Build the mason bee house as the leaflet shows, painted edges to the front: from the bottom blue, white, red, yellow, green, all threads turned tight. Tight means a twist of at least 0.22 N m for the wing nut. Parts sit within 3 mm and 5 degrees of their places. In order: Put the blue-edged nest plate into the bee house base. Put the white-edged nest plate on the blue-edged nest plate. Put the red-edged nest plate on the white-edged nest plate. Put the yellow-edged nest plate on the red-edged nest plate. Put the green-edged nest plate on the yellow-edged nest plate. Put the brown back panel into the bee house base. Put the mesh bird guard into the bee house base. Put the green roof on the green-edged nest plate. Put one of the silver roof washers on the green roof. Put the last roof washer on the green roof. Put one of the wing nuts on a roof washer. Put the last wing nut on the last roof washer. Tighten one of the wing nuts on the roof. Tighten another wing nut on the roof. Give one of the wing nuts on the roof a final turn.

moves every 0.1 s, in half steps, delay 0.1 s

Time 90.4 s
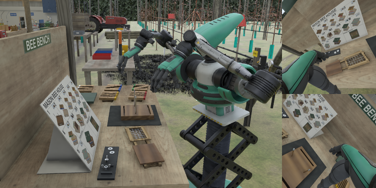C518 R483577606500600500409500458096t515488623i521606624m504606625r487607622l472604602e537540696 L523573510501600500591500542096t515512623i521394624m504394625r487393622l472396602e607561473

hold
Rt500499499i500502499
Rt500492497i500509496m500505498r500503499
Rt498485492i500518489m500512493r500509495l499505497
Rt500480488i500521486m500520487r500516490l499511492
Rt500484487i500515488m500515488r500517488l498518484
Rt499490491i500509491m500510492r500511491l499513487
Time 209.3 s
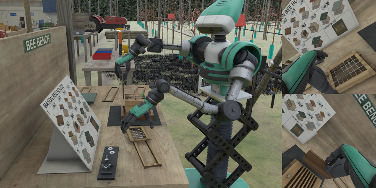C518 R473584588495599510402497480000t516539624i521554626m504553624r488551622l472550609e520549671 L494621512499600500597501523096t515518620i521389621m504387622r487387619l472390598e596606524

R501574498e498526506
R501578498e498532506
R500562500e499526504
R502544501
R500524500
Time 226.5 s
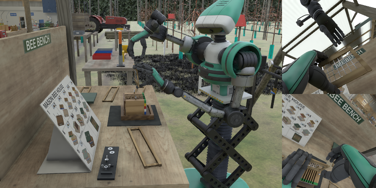C518 R492553585500600500400500504032t515523625i521570626m504571625r488571621l472573609e525528666 L492574573400506503506600500091t515510624i521403626m504405626r487404622l473405607e618629568

L499498512499502507500
hold
hold
R500516497503488502500t500505500i500495500m500497500r500498500l500497500
R498532496505476506500t500506500m500495500r500496500l500495500
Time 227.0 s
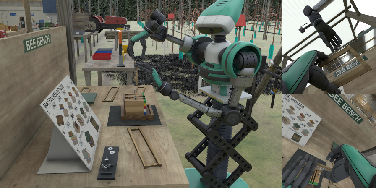C518 R492553585499600500400499503031t515523625i521570626m504570625r488571621l472573609e525529666 L492574575400500504499600499091t515510624i521403626m504406626r487404622l473405607e618629569

R497538498504478505500m500495500r500496500l500495500
R496534499500488503500t500505499i500497499m500499500r500496500 Lt499486503r501501500
R497530500t500501500i500499500m500498500
R500522500500498500500
Rt500499500
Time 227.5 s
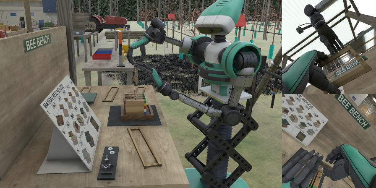C518 R492562584496600502401496490019t515530624i521564626m504565625r488566621l472568609e523534669 L492574575400500504500600499091t514510624i521403626m504406626r488404622l473405607e618629569

R500504500
hold
hold
Rt500502500i500496500m500497500r500498500l500496500
Rt500505500i500493500m500495500r500496500l500494500 Lt501486503r500502500
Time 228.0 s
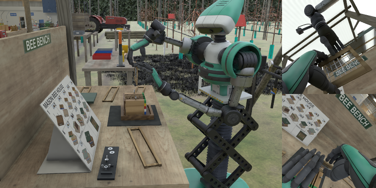C518 R492564584496600502401496490019t515530624i521563626m504564625r488565621l472567609e523534670 L492574575400500504500600499091t514510624i521403626m504406626r488404622l473405607e618629569

Rm500495500l501494500
Rt500504500i500493499m500495500r500496500l501494500
Rt500504500i500493499m500495500r500496500l500494500
Rt500504500i500496500m500495500r500496500l500494500
Rt500504500i500500499m500494500r500496500l500494500
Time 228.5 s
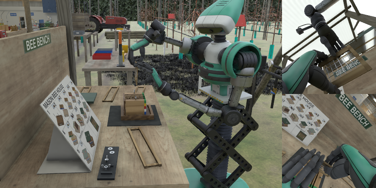C518 R491563584496600502401496490004t515536624i521555626m504556626r488558621l472557610e523534670 L492574575400500504500600499091t515510624i521403626m504406626r488404622l473405607e618629569

R503498500t500501499i500497499m500499499r500494500l500495500
Rt500505498i499495498r500491500l500496500
Rt501509497i499493498m500498498
Rt501510497i499493498r500499500
Rr500498499
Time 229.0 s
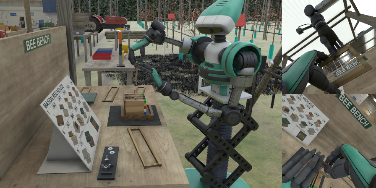C518 R492563584496600502401496490002t515537624i521554626m504554625r487552622l472551610e523534669 L492574575400500504499600499091t515510624i521403626m504406626r488404622l473405607e618629569

Rt501510497
Rr500498499
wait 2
Rt502518493i499489496m500496498r501497499
Rt503529486i499483492m500493496r501495498 Lt501487503m501502500r499502500
Rt504534483i499480491m500492496
Ri497480490m501492496l500499500
Rt504534483r501494497
hold
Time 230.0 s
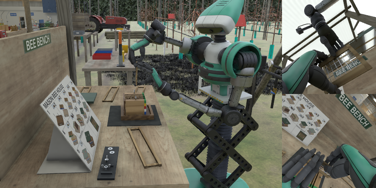C518 R492563584496600502401496490000t515538624i522553626m504553624r487552622l472550610e523534670 L492574575400500504500600500091t516510624i521403626m505406626r487404622l473405607e618629569

Lt500490503i500507502
R500500500 Lt500497501i500502501m500501500r500501500
Lt500500499i500499500m500499500r500499500
Lt500501499m500498500r500498500l500499499
Lt500502499i500499500m500497500r500497500l500498499
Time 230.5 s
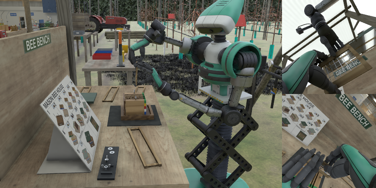C518 R492563584496600502401496490000t516538624i523553626m505553624r488551622l472550610e523534670 L492574575400500504500600500094t516512623i520401626m505405626r486404622l473405607e618629569

Lt500502499i500498500m500497500r500497500l500497499
Lt500505497i500493499m500493500r500493500l500493497
Lt499508495i500489495m500485496r501486497l499487493
Lt500506496l500490494
Lt500502499i501492496
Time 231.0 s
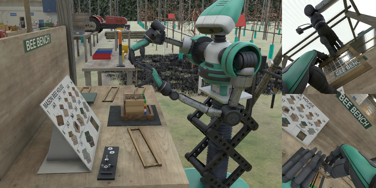C518 R492563584496600502401497490000t516538624i523553626m505553624r488551621l472550610e523534670 L492574575400500504500600499096t515519619i520394624m504393624r487392620l472396603e618629569

L508500499t500498501l499495497
L544498489499502494500t501498502r500499499
L575496475498504486500t500498501
L545490449497512468500i500495497
R507498501t502533483i496479490m500493497 L492486425494518452500t499500500
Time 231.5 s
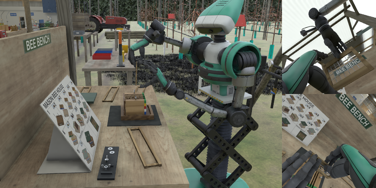C518 R492563584496600502401497490000t516538624i523553626m505553624r488551621l472550610e523534670 L502574572401508507508600499096t516518620i521390623m504388622r487387618l472390598e627628556

R535500507503498500500 L465484412493520444500e457418282
R569502518504496498500e502490520 L464490409491518440500e462380301
R589504526504496498500e507478523 L486496413487518439500e487356331
R593506527504496498500e511470521 L511502417484518442500e514336359
R580530521505494496500e505488514 L524510417483518444500e524338394
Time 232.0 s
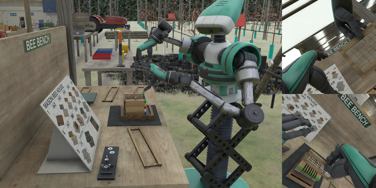C518 R506564588497600504401497487000t516539624i521554626m505553624r488550621l472550610e524530674 L497574549421559520556581484096t515518620i521390622m504388622r487387618l471390598e621596506

R559560515505494496500e497512508 L526516414483518444500e512376439
R531584509505494496500e492526501 L533520425483518444500
R509594505505494496500 L543526445480520444500
R493594499504496495500 L559528467476522443500
R481590498502498497500 L572530485473520444500
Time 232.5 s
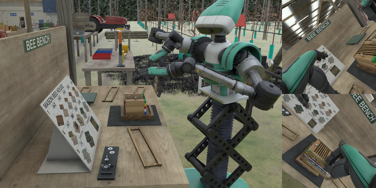C518 R517583591499600509402500481000t516539624i521554626m505553624r488550621l472550610e522537675 L508582530465592515584538460096t515518620i521390622m505388622r487387618l471390598e621575497

R471574498501498498500 L569532496475516450500
R464552497 L556528500479514461500
R473528499 L534518501488510476500
R488510499
hold
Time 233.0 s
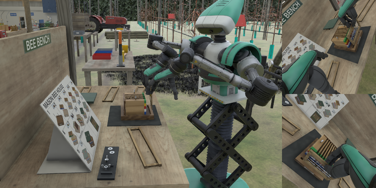C518 R510598591500600510402502480000t516539624i521554626m505553624r488550621l472550610e520544675 L524588528499600500584501446096t515518620i521390622m505388622r487387618l471390598e618573497

R503498500
Rt501532483i498477488
hold
R500502500e502490501
R499512502499496504500e501496506
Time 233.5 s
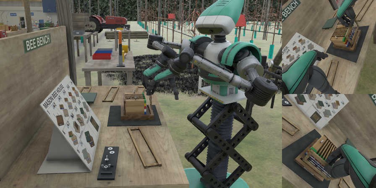C518 R510598590500600509402502480000t516539624i520554626m505553624r488550621l472550610e521543675 L524588528500600501584501446096t515518620i521390622m505388622r487387618l471390598e618573497

R500518503497492508500
R503518502497492508500
R500512503496496505500
R499512502
R500512500
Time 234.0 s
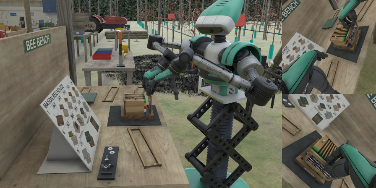C518 R510602591494600507403496476000t516539624i520554626m505553624r488550621l472550610e520545677 L524588528500600501584501446096t515518620i521390622m505388622r487387618l471390598e618573497

R503512500
R501508498500500503500
R500504500t500531484i499477489m500492496
R499502502499500504500
R499502502499500507500
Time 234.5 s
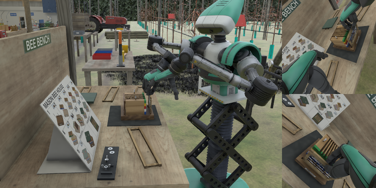C518 R510605591493600507403495476000t515539624i521554626m504553624r488550621l472550610e520546677 L524588528499600501584501446096t515518620i521390622m505388622r487387618l471390598e618573497

R500502500
R500502497501500506500
R498502496499500504500
R498500493498500499500
R497502490499500492500
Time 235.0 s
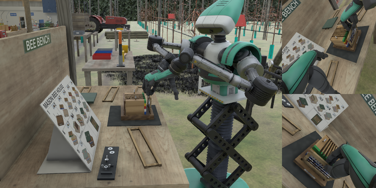C518 R510606590489599506404490476000t515539624i521554626m504553625r488550621l472550610e520546676 L524588528499600501584501446096t515518620i521390622m505388622r487387618l471390598e618573497

R499502489499500492500
R501502493498500493500
R500504500494500495500
R501506506491500498500
R500504510490500500500
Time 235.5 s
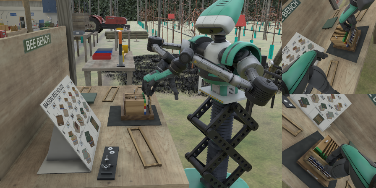C518 R510606589495600503403496476000t515539624i521554626m504553624r488550621l472550610e520548677 L523588528499600501584501446096t515518620i521390622m505388622r487387618l471390598e618573497

R499504512488500499500
R500502513488500499500
R501502511491500498500
R501500506
hold
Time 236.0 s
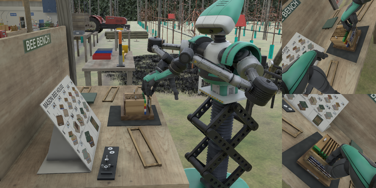C518 R510607591496600494403494476000t515539624i521554626m504553624r488550621l472550610e520550684 L524588528499600501584501446096t515518620i521390622m505388622r487387618l471390598e618573497

hold
R500508500502500501500
R501516498504500501500e499498489
R501512498
R500504500
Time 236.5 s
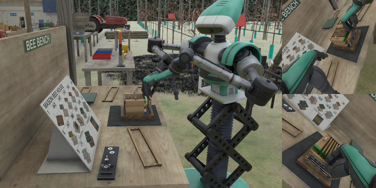C518 R510609591495600496403494476000t515539624i521554626m504552624r488550621l472550610e520549682 L524588528499600501584501446096t515518620i521390622m505388622r487387618l471390598e618573497

hold
hold
Rt499516494i499488495m500496498r500498499
Rt500501500i500499500m499500500r500499500
Rt500499500i500501500m500501500r500501500l500501500
Rt500499500i500502500m500502500r500502500l500502500
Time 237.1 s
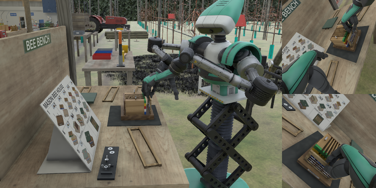C518 R510609591495600496403494476003t516536624i521555626m503553624r487550621l472550610e520549682 L524588528499600501584501446096t515518620i521390622m505388622r487387618l471390598e618573497

Rt500499499i500502499m500503500r500503500l500503500
Rt500499499i500503499m500504500r500504500l500504500
Rt500492500i500509500m500510501r500511500l500511500
Rt499491500i500508500m500513501r500511500l500514500
Rt499494500i500505500m500516502l500510500
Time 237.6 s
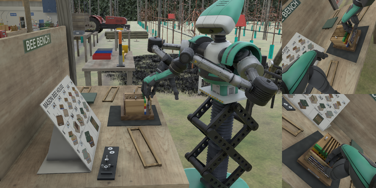C518 R510609591495600496403494476015t515529624i521563626m504556622r488560621l472561610e520549682 L524588528499600501584501446096t515518620i521390622m505388622r487387618l471390598e618573497

Rt500499500m501516503r500506501l500506500
R496496499t500502500m501513503r500506501
R494480498m500512504r500506502
R494462498m500510504
R498444499500500500500r500501500
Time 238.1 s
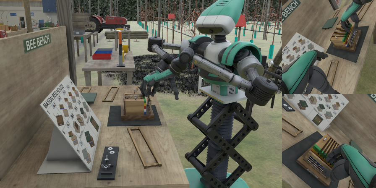C518 R510605591496600496403495476022t515529624i521564625m505567625r488567622l472567610e520548683 L524588528500600501584501446096t515518620i521390622m505388622r487387618l471390598e618573497

R497446500m500506503r500498500
R500472500m499497500
Rm499492499r500498500
Rm500492498
hold
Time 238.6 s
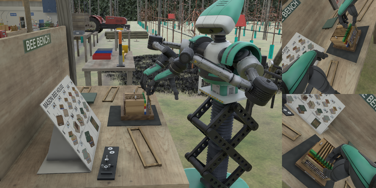C518 R509598591495600496403494476021t515529624i521564625m504566626r488565622l472567610e521545683 L523588528499600501584501446096t515518620i521390622m505388622r487387618l471390598e618573497

R495498514500504500500 L507500488
R479490550501514498500e508492539 L528498451
R465484584501522498500e516492568 L545498419
R461482599501526498500e521496580 L550498410
R461480599501528496500e525498575 L544498420498500499500
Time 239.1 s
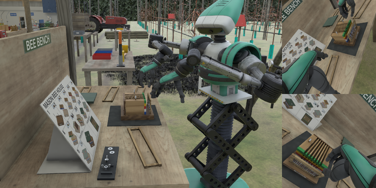C518 R503596606496600497401495490020t515529624i521564625m504565625r488565622l472567610e524544696 L531588514499600501584501446096t515518620i521390622m505388622r487387618l471390598e629567495

R458482599501528496500e530496569 L533500437
R457482598502528497500 L522500456
R457482598502528497500 L510500477
R459484595502526497500
R463484587501524498500 L500498500
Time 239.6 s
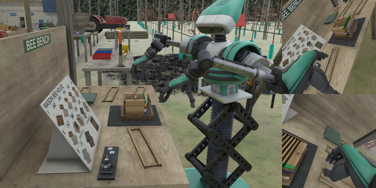C518 R492591633499600499401499516020t515529624i521564625m504565625r488565622l472567610e533545714 L537588503500600500584500446096t515518620i521390622m505388622r487387618l471390598e635561495

R467486578501522498500
R473488560501518498500
R482490542503512500500
R491496521503506500500
hold
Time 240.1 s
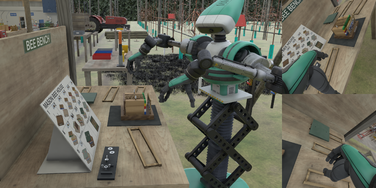C518 R486588647500600500405500530020t515529624i521564625m504565625r488565622l472567610e538546721 L537588504500600500584500446096t515518620i521390622m505388622r487387618l471390598e635561495

hold
hold
B501500499
B505497494
L500500500 B513493486
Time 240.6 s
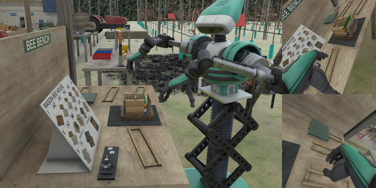C518 R486588648500600501405499530020t515529624i521564625m504565625r488565622l472567610e537546721 L535588504500600500584500446096t515518620i521390622m505388622r487387618l471390598e634561495

B521489477
R490504503 B528486469
B533483463
B536482460
B536481458
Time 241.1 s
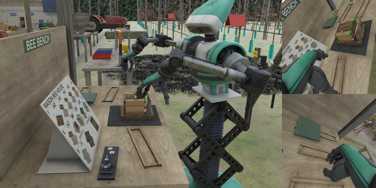C518 R472589667500600501409500541020t515529624i521564625m504565625r488565622l472567610e533546733 L504588518500600500577500436096t515518620i521390622m505388622r487387618l471390598e602561498

B535481459
B533483462
B528486468
B522489475
B515492483
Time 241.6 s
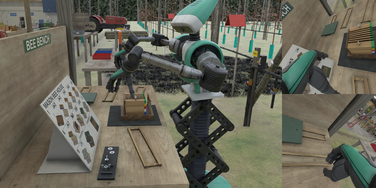C518 R460589690500600500415500553020t515529624i521564625m504565625r488565622l472567610e530546747 L473588538500600500568500426096t515518620i521390622m505388622r487387618l471390598e567561505

B507496492
hold
hold
hold
hold
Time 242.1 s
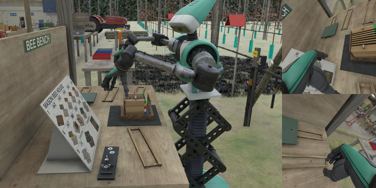C518 R460588692500600500416500554020t515529624i521564625m504565625r488565622l472567610e530546749 L471588540500600500567500426096t515518620i521390622m505388622r487387618l471390598e564561506

hold
hold
hold
hold
R501502498e496512498 L500504500
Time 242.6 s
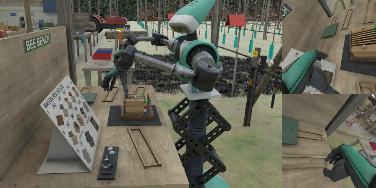C518 R460588692500600500416500554020t515529624i521564625m504565625r488565622l472567610e529546749 L471588540500600500567500426096t515518620i521390622m505388622r487387618l471390598e564561506

R498518499e491550501 L498518499e497522501
R497538501501500498500e485586500 L498536499e496536500
R497550501e484602498 L499550502501500498500e498542499
R498546499e486594498 L499546502e499538497
R500540500e488586497 L500538500e502530496
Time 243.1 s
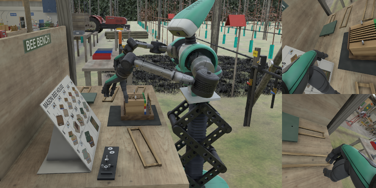C518 R459598692501600501416500554020t515529624i521564625m504565625r488565622l472567610e526566749 L470598540501600500567500426096t515518620i521390622m505388622r487387618l471390598e563570506

R502536501e487586495 L503534499e502524496
R504526502e486584492 L502524501e504512495
R504510502499500502500e483572489 L502510501499500502500e506494496
Re490542492 L502500501e505490498
L502496501e502492501
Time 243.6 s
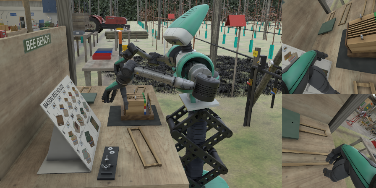C518 R460604692500600500416500554020t515529624i521564625m504565625r488565622l472567610e523586747 L470604540500600500567500426096t515518620i521390622m505388622r487387618l471390598e565572505

R501496498
R503502499
Li500499498
Lm499504501r500501500
Lt500498502i498500500m499523499r500516503l500503502
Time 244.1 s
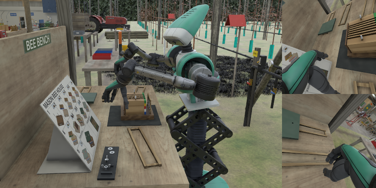C518 R460603692500600500416500554020t515529624i521564625m504565625r488565622l472567610e523586747 L470603540500600500567500426096t515518620i521392623m504389622r487387618l471390598e565571505

Lt500496503i496501500m500557481r500546496l502529509
Lt500495503i495502501m502558462r502566469l506563494
Lt500495502m503538458r503553451l507564465
Lm502514475r503525458l505538455
Lm500504491r501505480l502509471
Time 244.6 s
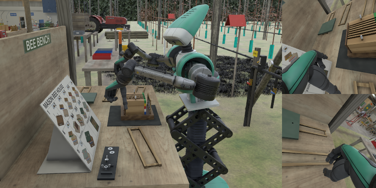C518 R460603692500600500416500554020t515529624i521564625m504565625r488565622l472567610e523586747 L471603540500600500567500426073t515513623i515395624m506454580r490460575l479461572e565571505

Lm500502494l500500488
Lr500500495
Rt500497501i500504501m500498499 Lr500499496l500499497
Rt500486503i499516503m500487489r500494497l501497499 Ll500500499
Rt500472502i497530501m501479471r501480479l505482490 Lr500500499
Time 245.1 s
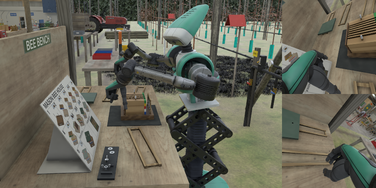C518 R460603692500600500416500554025t515525625i521570627m504560622r488563621l472566609e523586747 L471603540500600500567500426071t515512623i515396624m506456574r490460567l478461560e565571505

Rt500467499i495532498m502484462r502474459l507473474
Rt500472496i495525495m501494464r503484452l506477458
Rm501499478r501497468l502490463
Rr500501488l500499478
Ri500503499r500500498l500501495
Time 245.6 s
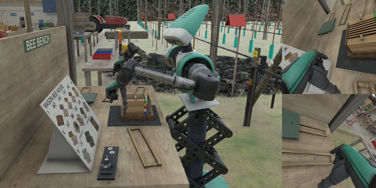C518 R460603692500600500416500554069t515488623i515602625m506543576r490540569l479538563e523586747 L471603540500600500567500426071t515512623i515396624m506456574r490460566l478461560e565571505

Rm500500499r500500498l500500498
Rr500500498
hold
Rr500500499l500501499
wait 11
L502460501t500499500i500501500
L502422501
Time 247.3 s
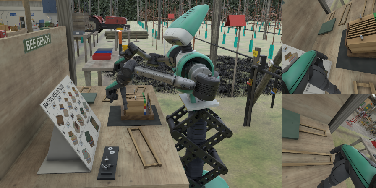C518 R460603692500600500416500554071t515488623i515604624m506543575r490540566l479539560e523586747 L471600540500600500567500426070t515512623i515397625m506456574r490460566l478461560e563575505

L500406500i500499500
L500406500
L502406501
L502414501
L502446501
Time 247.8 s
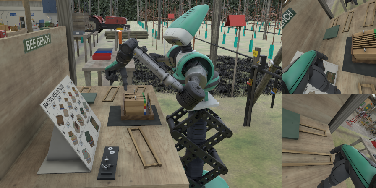C518 R460603692500600500416500554071t515488623i515604624m506543575r490540566l479539560e523586747 L471576540500600500567500426069t515511623i515397625m506456574r490460566l478461560e547581509

L500480500
L500498500
hold
hold
L497498501
L488498502504496500500
